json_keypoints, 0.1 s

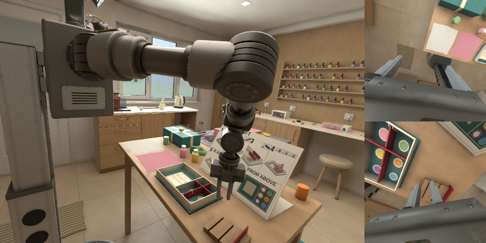R 423 -472 93, 0 0 -100, 64 -77 0, 24. L 428 428 468, 0 0 -100, 0 -100 0, 110. Base. Camera -28 -772 466, 60 76 -22, 79 -60 8
{"right": {"points": [422.5, -472.8, 212.6, 408.6, -455.3, 92.7, 436.6, -489.4, 92.6]}, "left": {"points": [428.0, 428.0, 587.9, 428.0, 363.0, 467.9, 427.9, 493.0, 467.9]}, "base": [0.0, 0.0, 0.000]}

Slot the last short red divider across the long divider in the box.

{"right": {"points": [417.8, -499.1, 211.9, 406.3, -480.1, 91.9, 429.0, -518.0, 91.9]}, "left": {"points": [428.0, 428.0, 587.7, 428.0, 362.9, 467.8, 428.0, 492.9, 467.7]}}
